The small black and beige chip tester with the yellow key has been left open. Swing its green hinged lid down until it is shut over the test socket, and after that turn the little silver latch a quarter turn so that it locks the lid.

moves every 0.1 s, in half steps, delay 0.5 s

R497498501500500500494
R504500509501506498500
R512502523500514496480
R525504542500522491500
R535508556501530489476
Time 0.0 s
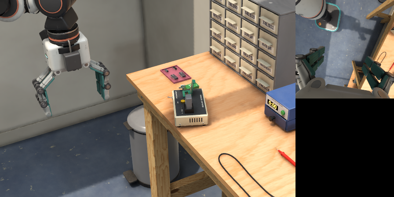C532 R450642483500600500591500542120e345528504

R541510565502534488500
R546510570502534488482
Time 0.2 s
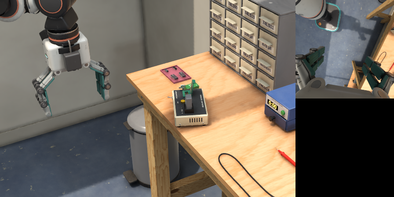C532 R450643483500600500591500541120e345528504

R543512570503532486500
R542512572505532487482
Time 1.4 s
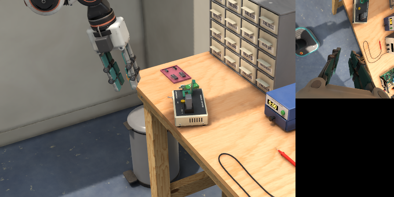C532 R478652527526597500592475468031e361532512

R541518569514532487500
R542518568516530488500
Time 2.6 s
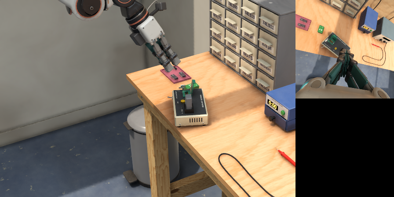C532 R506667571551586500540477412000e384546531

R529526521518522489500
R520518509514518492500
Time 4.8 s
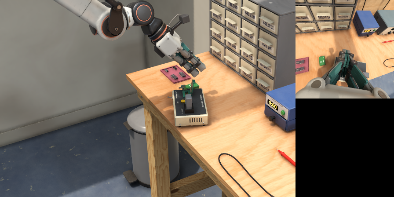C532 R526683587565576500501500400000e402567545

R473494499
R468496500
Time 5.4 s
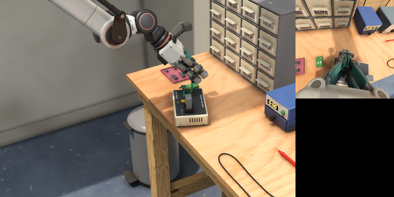C532 R525688587565576500501500400000e403568546

R482520499
R488518500
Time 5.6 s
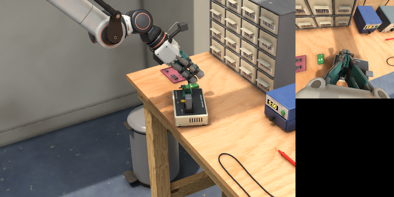C532 R523688587565576500501500400000e402568546

R494512499
R497506498
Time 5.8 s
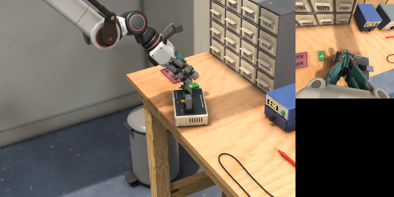C532 R519689587565576500501500400000e401567546

R498502496
hold
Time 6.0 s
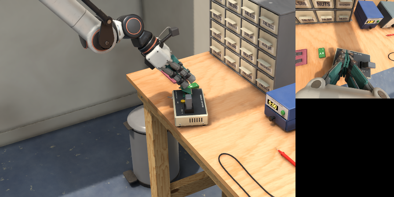C532 R516692587565576500501500400000e401567547

hold
R499496497501500507500
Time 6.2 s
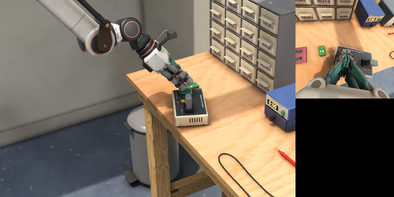C532 R515694587565576500501500400000e402568547

R501490498500500512500
R503486499499500518500
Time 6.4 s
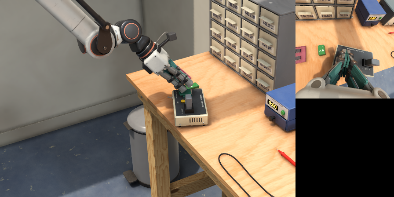C532 R515696587565576500501500400000e402569548

R503484502500500525500
R505482503500500532500
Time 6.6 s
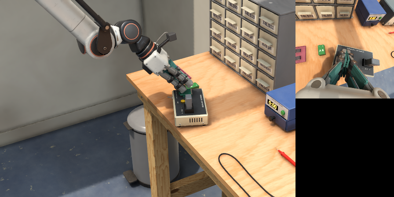C532 R515696587565576500501500400000e402569548

R506484506500500537516
R506486510502500538500
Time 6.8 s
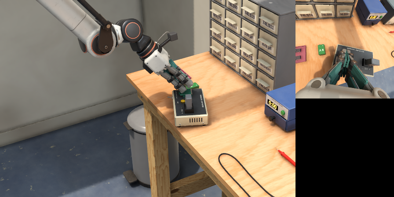C532 R515695587561579500501500400000e402568547

R505488512500500537500
R504494514500500537500
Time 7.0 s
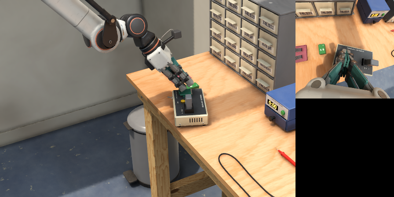C532 R516694588554584500501500400000e402568546

R504502514501500535500
R503506511501500531500
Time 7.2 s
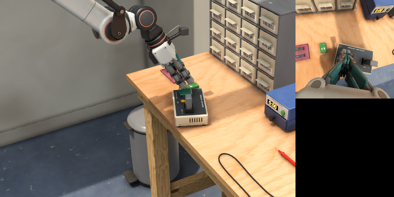C532 R516692588541591500500500400000e404569545

R502510508501500526500
R500514504500500516500
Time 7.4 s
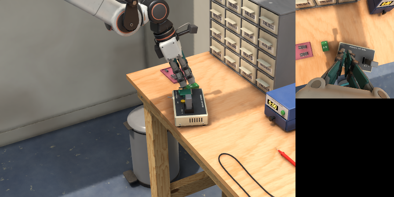C532 R517691590528596500501500400016e406573545

R499518502501500507500
R498514499
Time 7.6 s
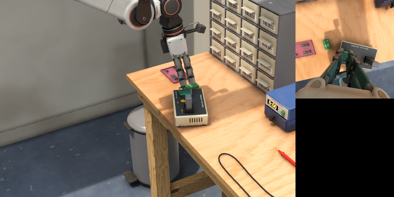C532 R517691591517599500500500400016e408576545

R498508499
R498504499500500500500
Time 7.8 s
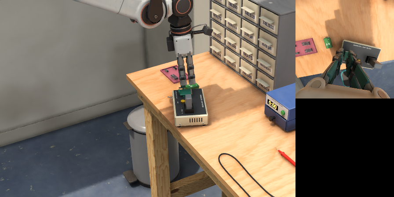C532 R518693593503600500500500400016e414586546

hold
hold
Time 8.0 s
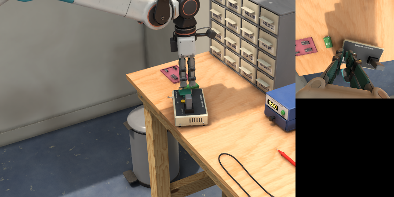C532 R518695593500600500501500400016e415589547

hold
R498496499500500500484
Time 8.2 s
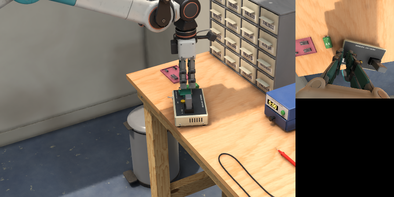C532 R518696593500600500500500400016e415589547

hold
hold
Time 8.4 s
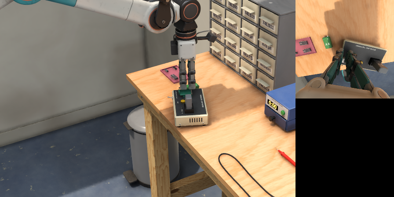C532 R518697593500600500500500400016e416590547

hold
R498496499500492500500
R499496502500480500500
R499496502500470500500
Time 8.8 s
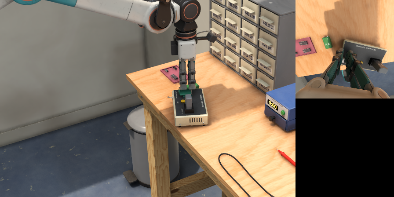C532 R518697593500600500500500400013e416590547

R498496503500464500500
R498496503500462500500
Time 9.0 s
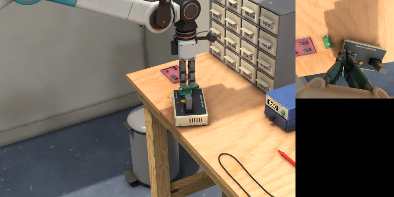C532 R518697593500600500501500400002e416590547

R496496502500462500500
R496496502500462500500
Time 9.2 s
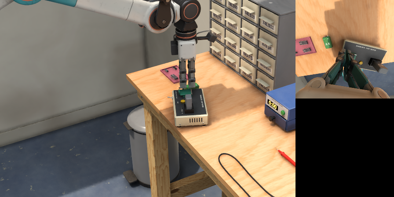C532 R518697593500600500505500400002e416590547

R496496502500460500500
R496496502500460500500
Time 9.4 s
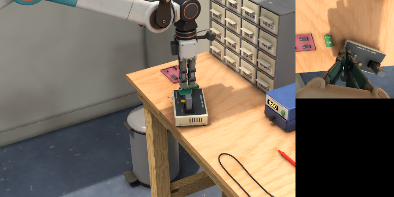C532 R518697594500600500514500401002e416590547

R496496502500462500500
R495496502500462500500
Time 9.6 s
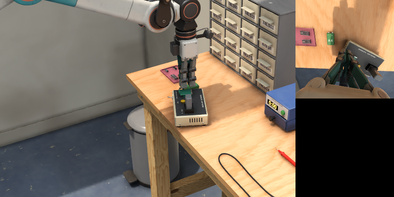C532 R518697594500600500532500405002e416590548

R495496502500462500500
R495496502500462500500
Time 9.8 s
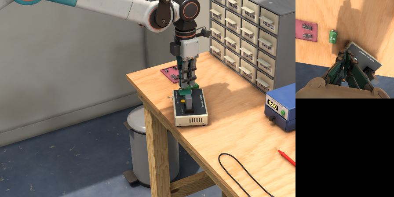C532 R518697595500600500542500409002e416590548

R495496502500462500500
R495496502500462500500
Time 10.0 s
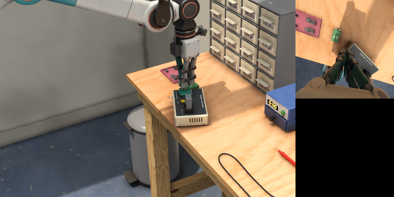C532 R517697595500600500559500419002e415590548

R495496502500462500500
R495496502500462500500
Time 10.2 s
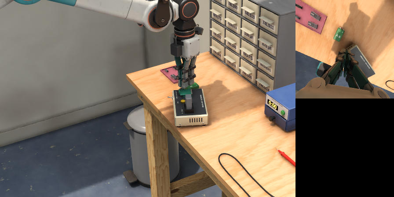C532 R517697596500600500570500429002e415590548

R495496502500462500500
R493496501500462500500
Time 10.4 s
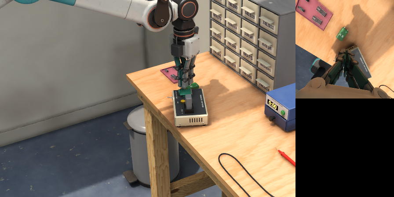C532 R516697596500600500580499440002e415590548

R494496499500462500500
R494496499500464500500
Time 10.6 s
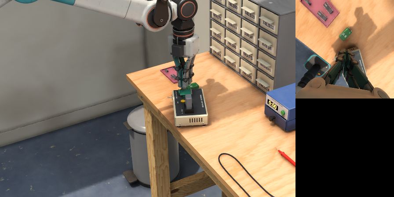C532 R516697596500600500588499452002e415589548

R494496499500468500500
R496496500500476500500
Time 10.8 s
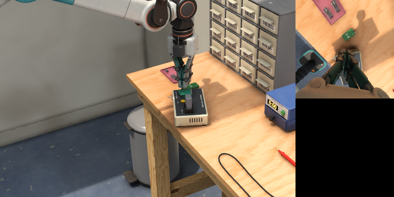C532 R516697596501600500594499466002e414589549

hold
hold
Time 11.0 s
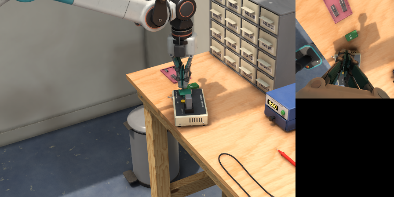C532 R515697597501600500597499477002e414589549

hold
R498496499500500500510
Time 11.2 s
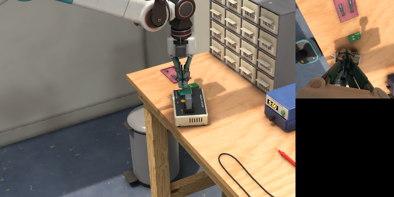C532 R514697597501600500600499494002e414588549

hold
hold
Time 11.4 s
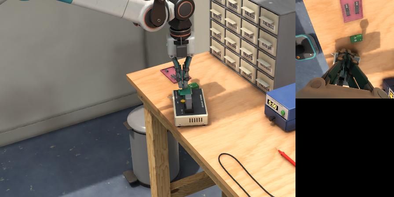C532 R514697597501600500600499501002e414588549

hold
hold
hold
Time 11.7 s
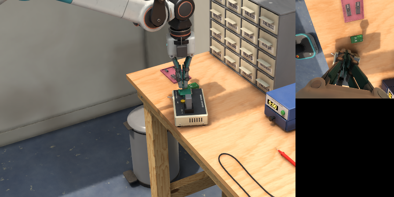C532 R514697597500600500600500501002e414588549

R499490497
R498478496501500498500
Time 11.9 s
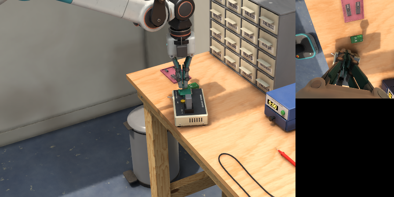C532 R514697597500600500600500501008e414588549

R495466497504500493519
R491460495509500484500
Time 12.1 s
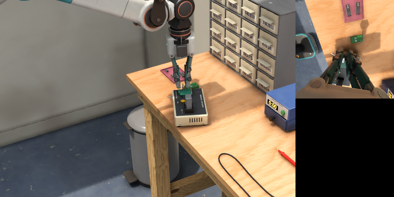C532 R514697597500600500600500501016e414588549

R486456492512500475540
R478452490513500468540
R472452489514500467540
